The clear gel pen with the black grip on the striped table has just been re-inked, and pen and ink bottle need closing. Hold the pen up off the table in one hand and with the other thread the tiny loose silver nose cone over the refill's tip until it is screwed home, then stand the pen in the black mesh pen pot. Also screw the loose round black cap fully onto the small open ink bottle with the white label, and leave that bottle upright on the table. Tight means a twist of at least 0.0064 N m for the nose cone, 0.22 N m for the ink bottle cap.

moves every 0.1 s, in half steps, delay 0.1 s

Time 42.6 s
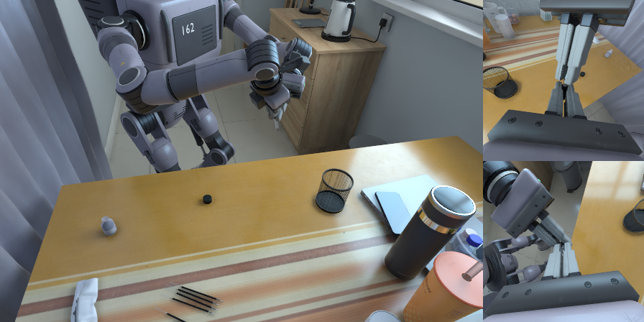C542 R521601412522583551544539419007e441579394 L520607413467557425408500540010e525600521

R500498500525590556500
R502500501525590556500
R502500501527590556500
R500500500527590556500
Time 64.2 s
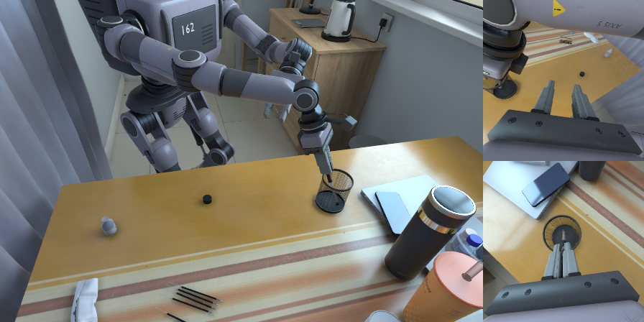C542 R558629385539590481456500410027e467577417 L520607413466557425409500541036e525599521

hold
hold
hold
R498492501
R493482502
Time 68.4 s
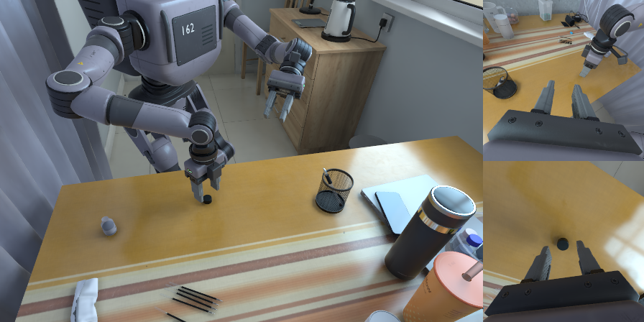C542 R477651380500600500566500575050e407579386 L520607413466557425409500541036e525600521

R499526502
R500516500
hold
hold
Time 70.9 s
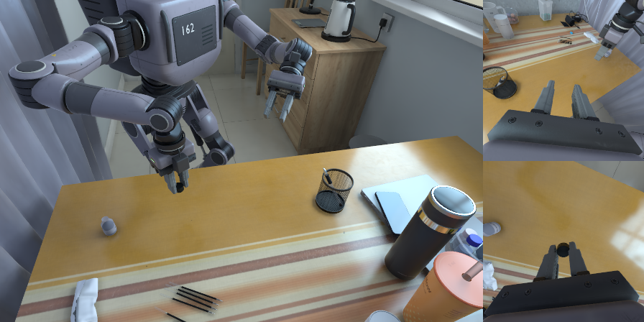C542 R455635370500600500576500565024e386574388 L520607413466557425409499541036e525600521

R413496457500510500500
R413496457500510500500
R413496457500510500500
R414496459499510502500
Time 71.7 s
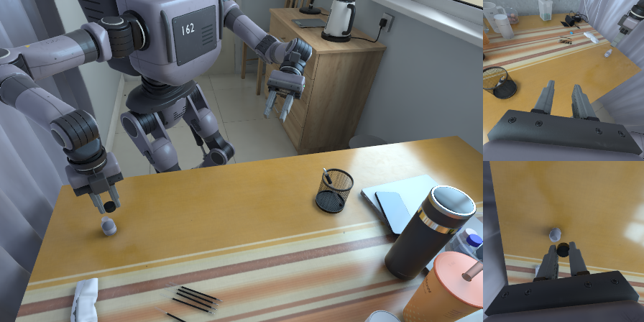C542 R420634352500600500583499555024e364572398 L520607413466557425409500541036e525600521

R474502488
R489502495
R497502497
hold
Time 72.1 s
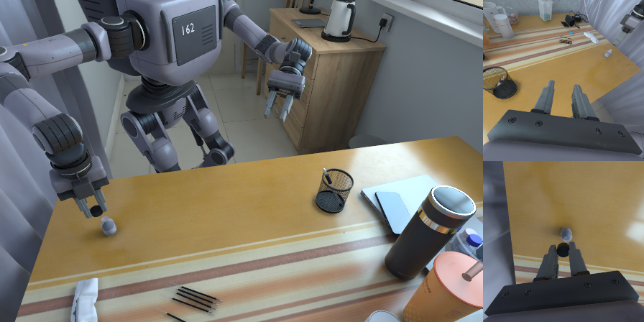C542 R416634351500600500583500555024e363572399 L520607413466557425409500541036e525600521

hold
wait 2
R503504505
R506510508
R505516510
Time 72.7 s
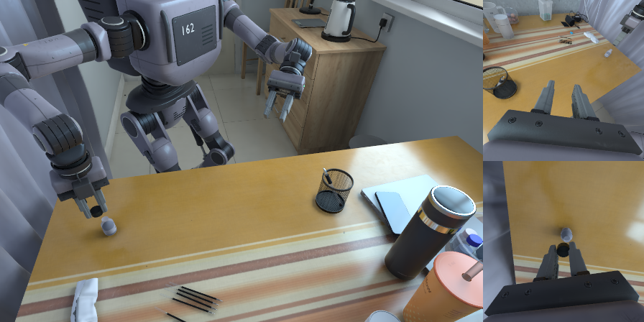C542 R417635351500600500583500555024e363572399 L520607413466557425409500541036e525600521

R505520510
R504522507
R503522503
R500514500
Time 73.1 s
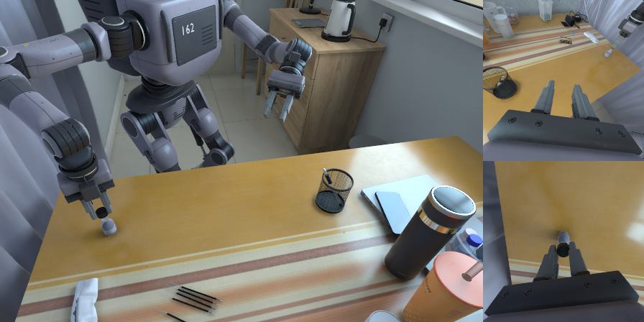C542 R418640353500600500583500555024e364572399 L520607413466557425409500541036e525600521

R500506500
hold
hold
hold
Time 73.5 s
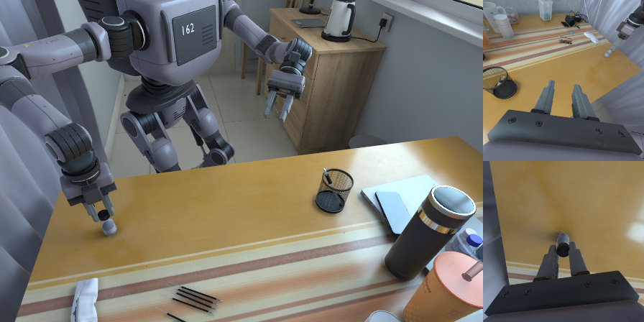C542 R418641353500600500583500555024e364572399 L520607413466557425409500541036e525600521

R500502500
R500506500
R500508500
R500508500
R500510500
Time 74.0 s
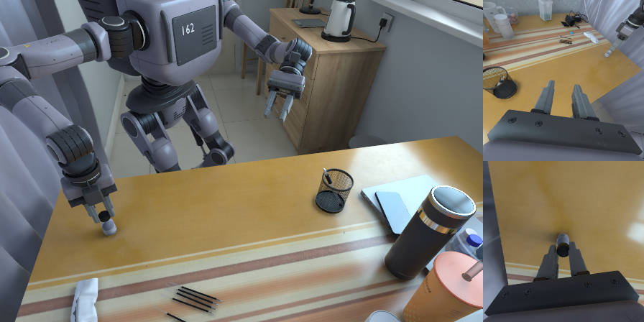C542 R418642353500600500583500555024e364572398 L520607413466557425409500541036e525600521

R500510500
R500500500
hold
hold
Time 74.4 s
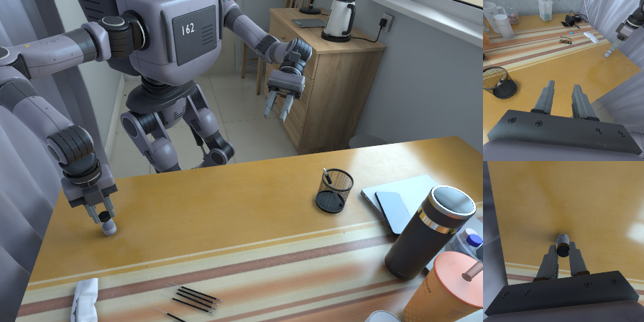C542 R418642353500600500583500555024e364572398 L520607413466557425409500541036e525600521

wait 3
R500494500
R500488500
R500482500
R498478499
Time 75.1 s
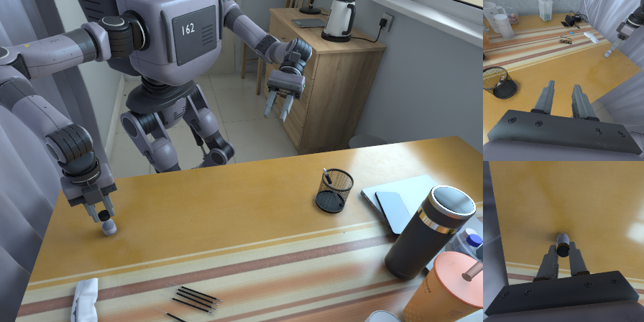C542 R418641353500600500583500555024e364572399 L520607413466557425409500541036e525600521

R498478499
R500482500
R500490500
hold
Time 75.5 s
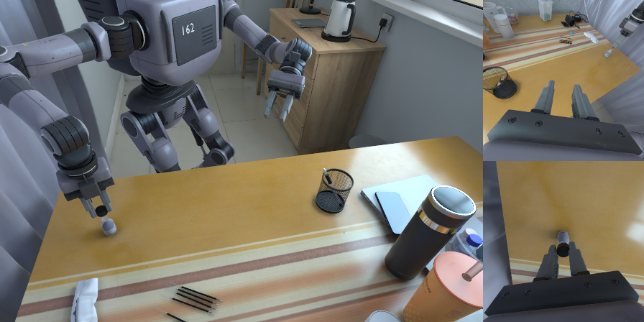C542 R418636353500600500583500555024e363571399 L520607413466557425409500541036e525600521

hold
R502508501
R502514499
R501520498
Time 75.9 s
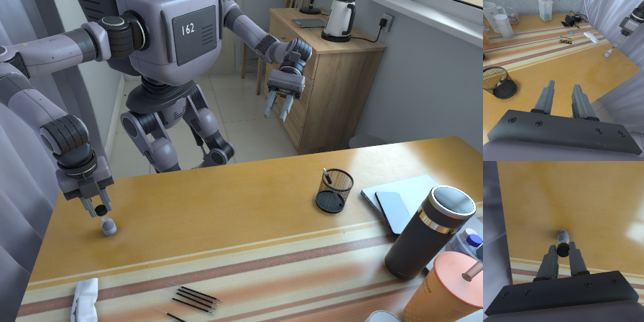C542 R418637353500600500583500555024e363571399 L520607413466557425409500541036e525600521

R498524499
R500518500
R500508500
hold
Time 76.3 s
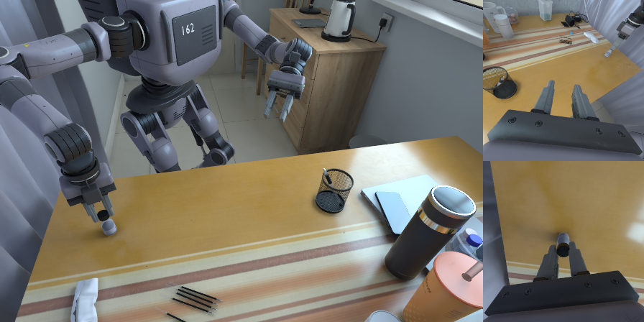C542 R418641353500600500583500555024e364572398 L520607413466557425409500541036e525600521

hold
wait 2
R500502500
R500504500
R500508500
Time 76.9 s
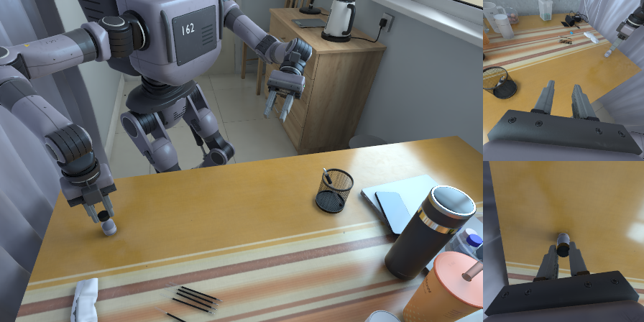C542 R418642353500600500583500555024e364572399 L520607413466557425409500541036e525600521

R500510500
R500508500
R500508500
R500510500
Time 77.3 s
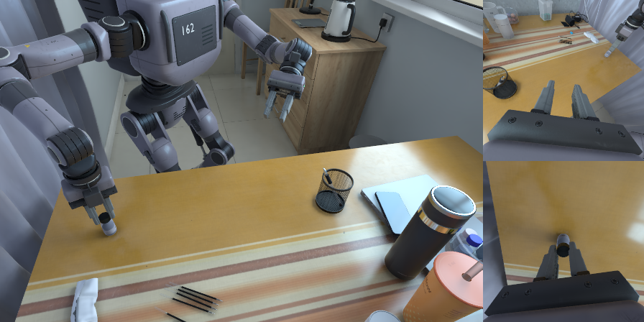C542 R418644353500600500583500555024e364572398 L520607413466557425409500541036e525600521

hold
R500500500
hold
hold
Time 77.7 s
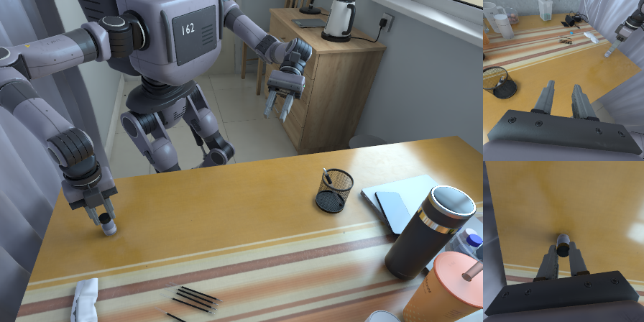C542 R418644353500600500583500555024e364572398 L520607413466557425409500541036e525600521

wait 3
R500504500
R500508500
R500512500500522500500
R500512500500560500500
R500512500500586500500
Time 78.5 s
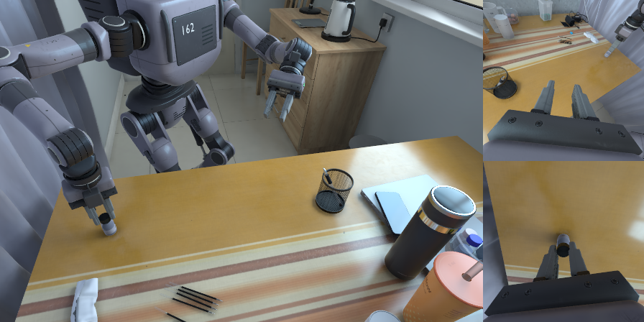C542 R418644353500600500590500543024e364572398 L520607413466557425409500541036e525600521

R500512500500594500500
R500512500500594500500
R500512500500594500500
R500512500501594498500
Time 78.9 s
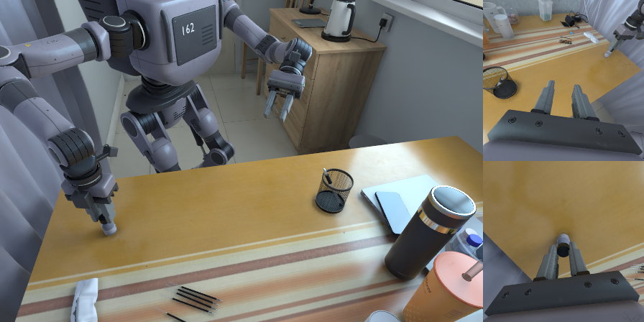C542 R418644353500600500597500475024e365571398 L520607413466557425409500541036e525600521

R500512500501596498500
R500510500502596501500
R500510500502594501500
R500512500501596498500
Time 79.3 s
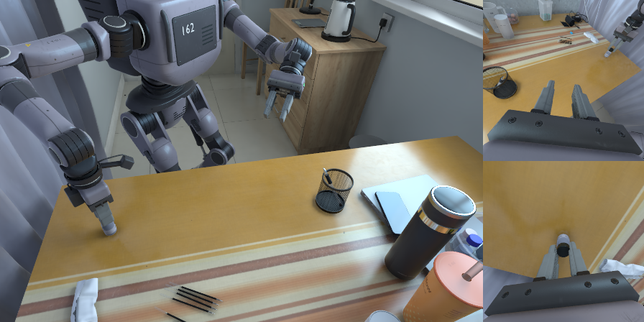C542 R418644353499600500556501417024e365571398 L520607413466557425409500541036e525600521

R500512500501596498500
R500510500500594500500
R500510500500594500500
R499510502501596498500
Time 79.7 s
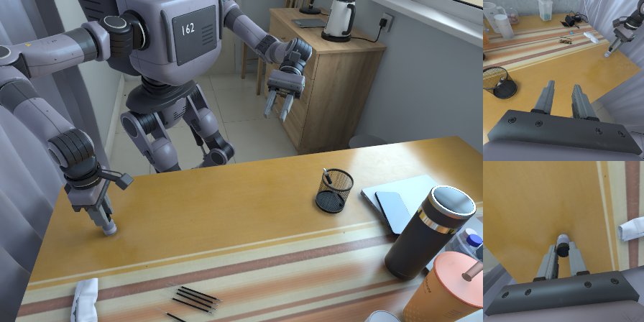C542 R418644353500600500488500401024e365571398 L520607413466557425409500541036e525600521

R499512502501596498500
R499512502502594501500
R499510502502596501500
R499510502502596501500
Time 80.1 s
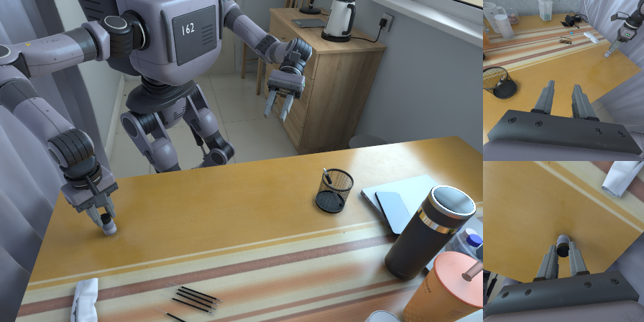C542 R418644353500600500426500433024e365571398 L520607413466557425409500541036e525600521

R499510502501570498500
R499510502500532500500
R499510502502508501500
hold
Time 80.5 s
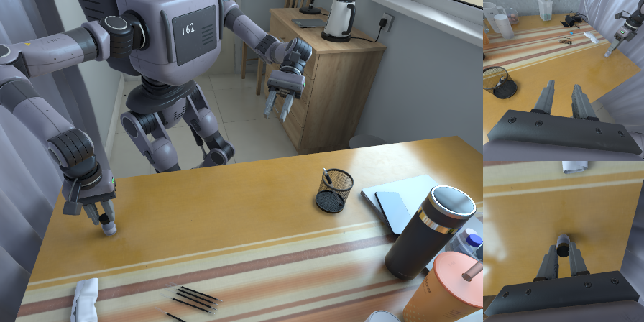C542 R418644353500600500405500468024e365571398 L520607413466557425409500541036e525600521

L501500498500500500520
R501504502 L500504500
R501492502 L499508502498500501500
R508476507500494500500 L502516507495498503500
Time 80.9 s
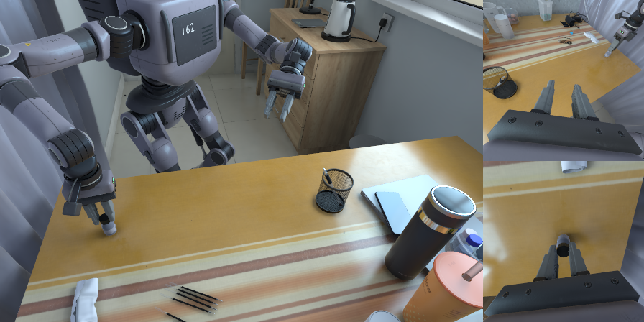C542 R418644353500600500405500468024e365570398 L520608413466557425409500541036e525601522

R517460512500486500500 L505524510493496502500
R533458521500480500500 L505530512489496503500
R550460530500474500500 L504536514488496505500
R565468541500472500500 L505538516488494505500
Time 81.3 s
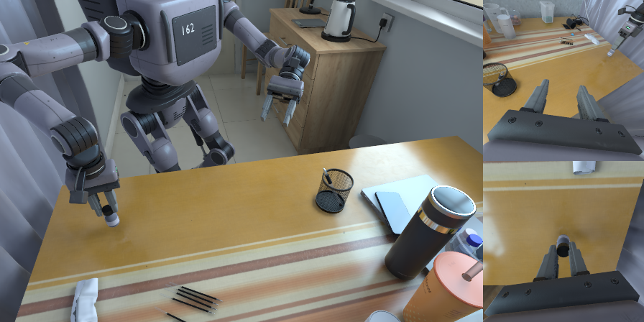C542 R424636356500600500410500457024e366571397 L521613415467551420408500538056e525609527

R577480549500472500500 L507540517486494504500
R587488551500472500500 L505540516486496504500
R590492555502472501500 L505538516488496505500
R589496556502474501500 L505538516489496503500
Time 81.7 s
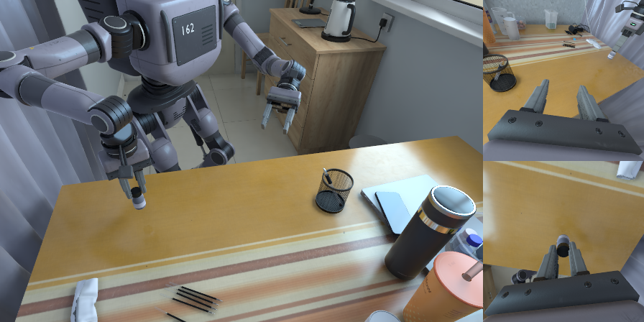C542 R441632367500600500421500439024e375574392 L522622419468541414406500535056e522618535

R591496557501474498500 L505538516489496503500
R592496555501474498500e574512477 L505538516488494505500
R591496557500474500500 L505538516486494504500
R591494557500474500500 L505538516486496504500
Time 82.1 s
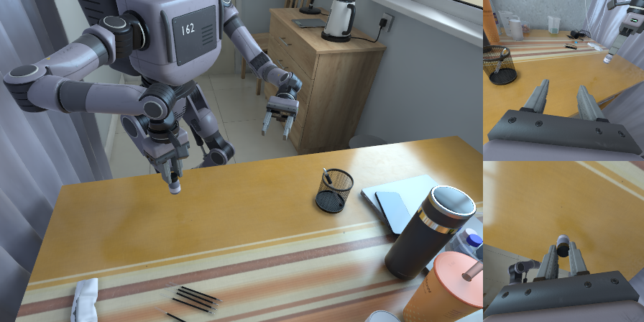C542 R461631380500600500435500424024e392578387 L523630422471532410405500531056e518626541

R591496557500474500500 L505538516488496505500
R590496555501474498500 L504534514491496503500
R591496557501472498500 L503526509493496502500
R589494556500472500500 L502516507495498503500
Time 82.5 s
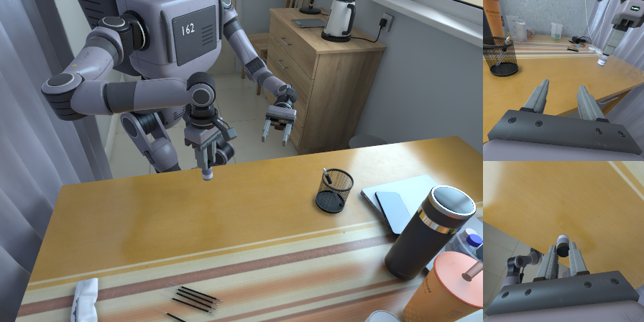C542 R482630392500600501452500412024e413581386 L525638426473523407404500528056e513631544

R589496556500474500500 L501508504
R588498554501476498500
R584500553501478498500
R579502549498480499500
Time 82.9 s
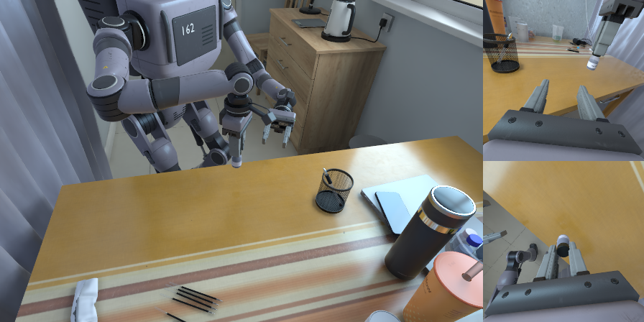C542 R501629405499600501471501404024e434582391 L525639426473521406404500527056e512632545

R574506545498482499500
R565508541501486498500
R558508536501488498500
R546508529500490500500
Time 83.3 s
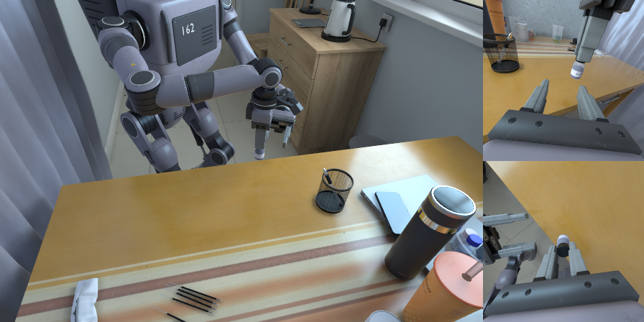C542 R517631415500600500483500401024e449582399 L525639426473521406404500527056e512632545

R532506520500494500500
R518502510
R507500504
hold
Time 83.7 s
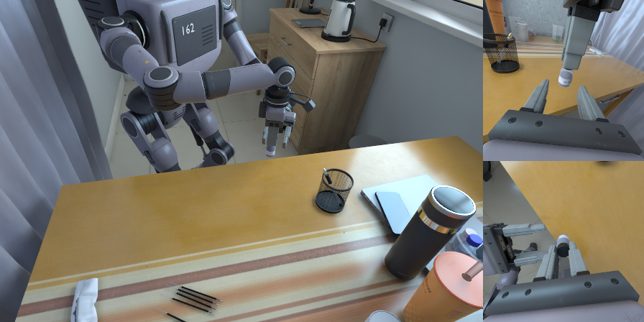C542 R523632419499600500487500401024e453582403 L525639426473521406404500527056e512632545

hold
L499500498
L498498493
L496494486
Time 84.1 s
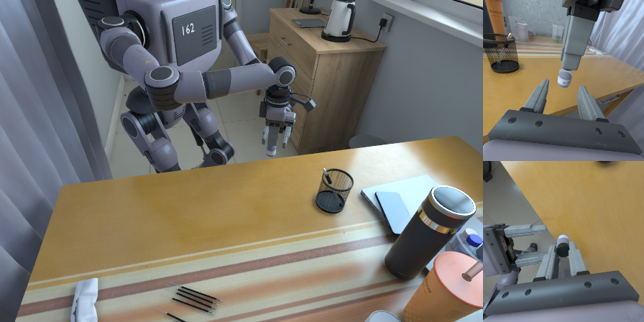C542 R523632419500600500487500401024e453582403 L525639426473521406404500527056e512632544

L491490474
L489490467
L491496468
L492504472
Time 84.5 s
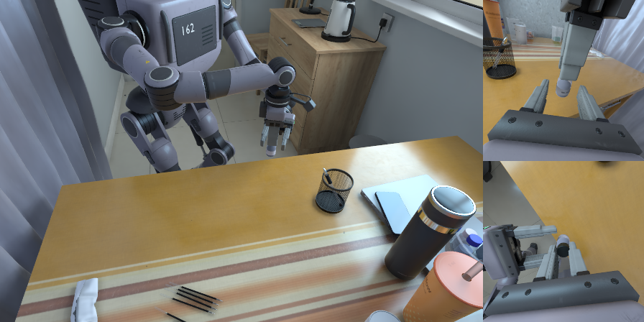C542 R523632419500600500487500401024e453582403 L523637419473521406404500528056e512629538

L495504482
L498502491
L499500498
hold
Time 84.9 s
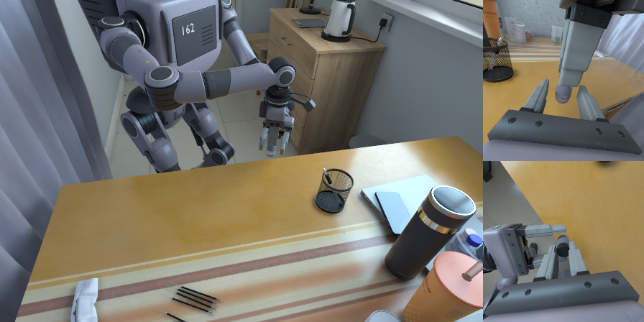C542 R523632419500600500487500401024e453582403 L522638417473521406404500528056e511629536

hold
L500500500500500500460
L500500500500500500460
L500500500500500500460
hold
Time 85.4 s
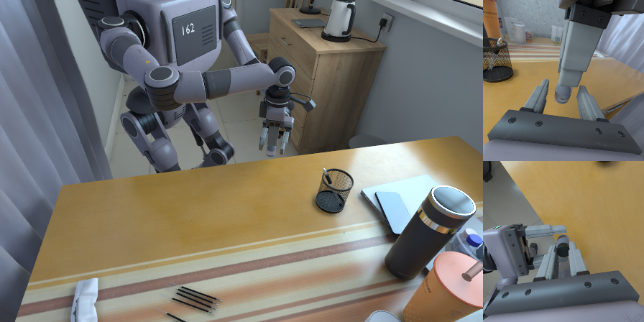C542 R523632419500600500487500401024e453582403 L522638417473521406404500528029e511629536

L500500500498500499471
hold
L500500500500500500500
hold
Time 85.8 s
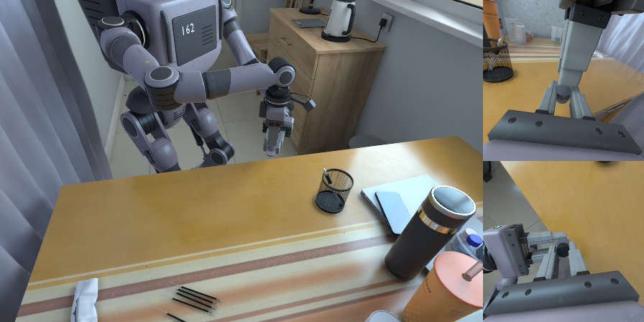C542 R523632419500600500487500401024e453582403 L522638417473521406404500528028e511629536

hold
R500500500500540500500
R500500500500580500500
R500500500500594500500
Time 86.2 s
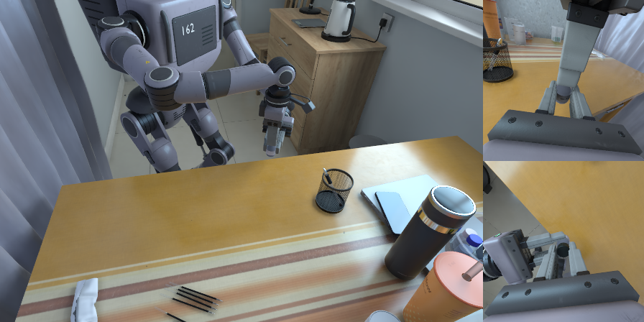C542 R523632419500600500458500409024e453582403 L522638417473521406404500528028e511629536

R500500500502596501500
R500500500502594501500
R500500500500594500500
R500500500500596500500
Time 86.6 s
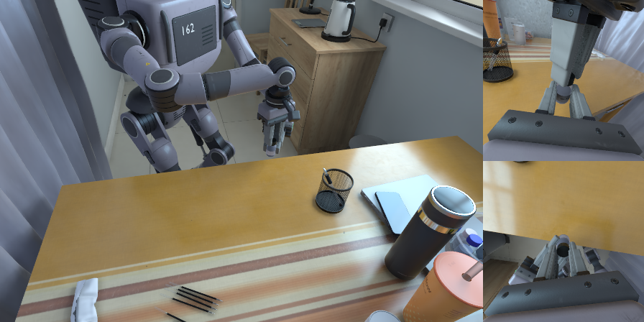C542 R523632418500600500408500460024e453584403 L522638417473521406404500528028e511629536

R500500500500598500500
R500500500500598500500
R502500501500592500500
R502500501500572500500
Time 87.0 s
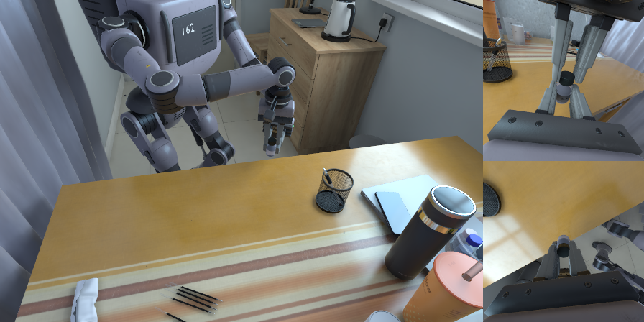C542 R523632419499600500404499529024e454585403 L522638417472521406404500528028e511629536

R500500500501546498500
R500500500501522498500
R501500498500508500500
hold
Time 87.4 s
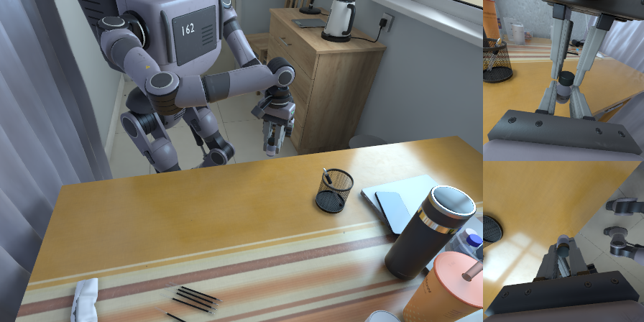C542 R523632418500600500412500548024e453586403 L522638417472521406404500528028e511628536

R502500501 L500500500
L500500500500498500529
hold
hold
hold
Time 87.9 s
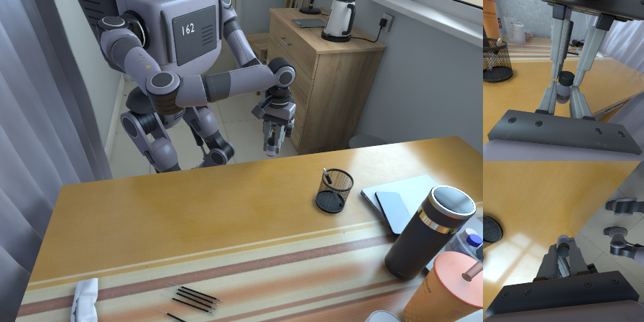C542 R523632418500600500413500548024e453585403 L522638417472521406404500528056e511629536

hold
hold
R498500499
R498500493
R495500484
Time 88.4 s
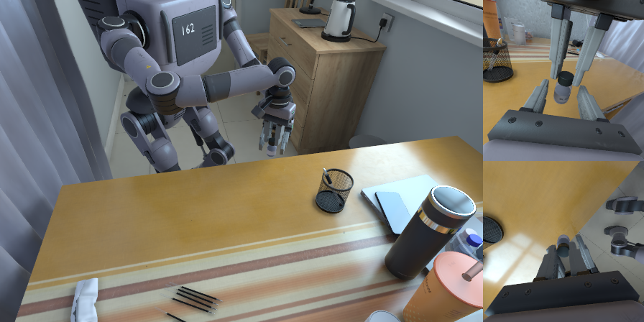C542 R523632418500600500413500549024e453586403 L522638417473521406404500528057e511629536

R484498470500504500500
R470496460500508500500
R452492450500514500500
R435490445500520500500
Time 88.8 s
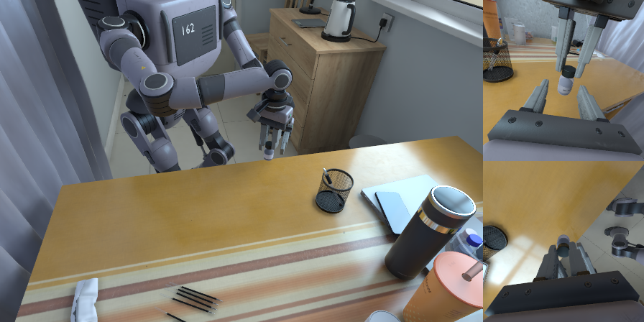C542 R519631411500600500415500552024e446585398 L522638417473521406404500528057e511629536

R421492445500524500500
R414494447500528500500
R411496448500528500500
R409500449501528502500e408488472
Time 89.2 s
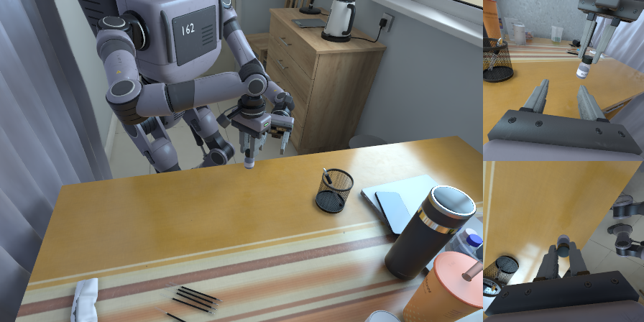C542 R501629399501600500427501568024e427586389 L522638417473521406404500528057e511629536

R407504449501528502500e404490479
R409504449500526500500e408492487
R409504449500526500500
R409504449500526500500
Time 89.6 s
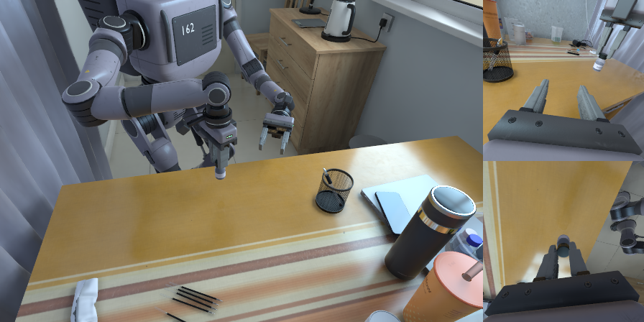C542 R480630387500600500443500582024e406583386 L522638417473521406404500528057e511629536

R409506449499526502500
R409506449499528502500
R409504449500528500500
R407504449500528500500
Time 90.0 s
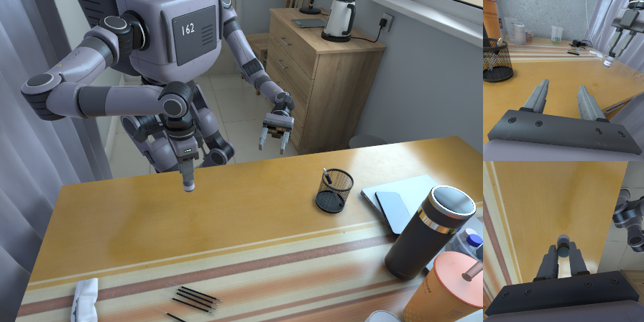C542 R460631376500600500461500592024e386579388 L522638417473521406404500528057e511629536

R408504451500530500500
R409504449500530500500
R409506449500528500500
R411508450499528502500
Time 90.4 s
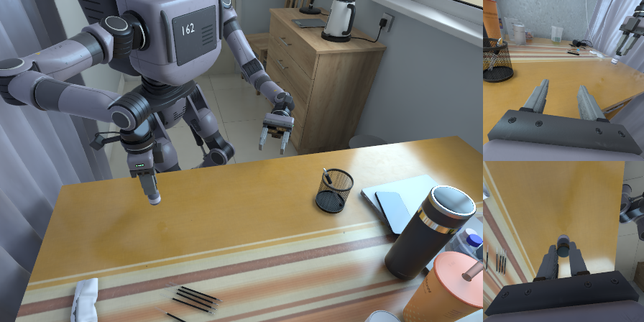C542 R439632365500600500483500599024e371573394 L522638417473521406404500528057e511629536

R420518455499526502500
R429528460500522500500
R445534469500516500500
R463536478500512500500
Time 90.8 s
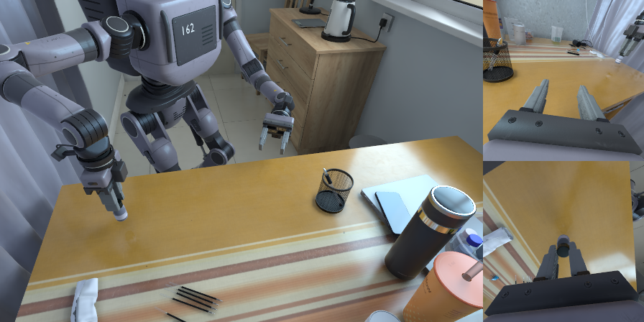C542 R422637355500600500502500600024e365569398 L522638417473521406404500528057e511629536

R479532487
R489524495
R499516498
R502510501
